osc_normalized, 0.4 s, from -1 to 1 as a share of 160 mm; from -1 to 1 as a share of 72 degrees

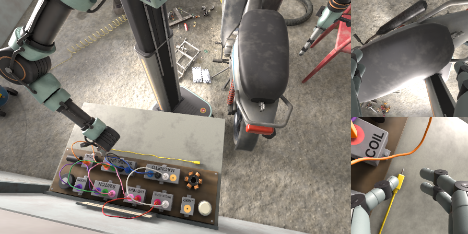R 33 -553 47, -50 -23 -83, -76 58 30, 30, tips 0 -25 146, 12 23 146, -12 23 146. L 502 326 221, 0 0 -100, 0 -100 0, 126, tips 0 75 145, 12 -74 147, -12 -74 147. Base. Camera 501 -447 844, -32 24 -91, 76 64 -10

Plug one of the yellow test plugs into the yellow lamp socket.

[-0.002, 0.001, -0.054, 0.002, -0.003, 0.000, 0.52, 0.000, 0.000, 0.000, 0.000, 0.000, 0.000, 0.000, 0.000, 0.000, 0.000, 0.000, 0.000, 0.000, 0.000, 0.000, -1.00, 0.000, 0.000, 0.000, 0.000, 0.000, 0.000, 0.000, 0.000, 0.000, 0.000, 0.000, 0.000]
